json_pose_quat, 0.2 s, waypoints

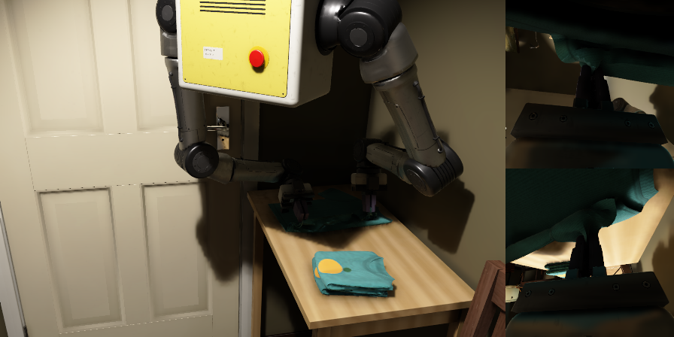R 361 -190 837, -32 -22 -92, 57 -82 0, 4. L 212 -44 833, -66 -65 -38, 70 -71 0, 4. Base. Camera -854 -531 1438, 79 49 -37, 53 -85 2
{"right": {"position": [0.361, -0.190, 0.837], "rotation": [0.059, 0.934, 0.295, -0.192], "gripper": 0.004}, "left": {"position": [0.212, -0.044, 0.833], "rotation": [0.212, 0.767, 0.316, -0.516], "gripper": 0.004}, "base": [0.000, 0.000, 0.000]}

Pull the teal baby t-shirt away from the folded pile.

{"right": {"position": [0.366, -0.185, 0.831], "rotation": [0.063, 0.934, 0.282, -0.209], "gripper": 0.005}, "left": {"position": [0.216, -0.041, 0.832], "rotation": [0.222, 0.750, 0.309, -0.541], "gripper": 0.006}, "base": [0.000, 0.000, -0.001]}
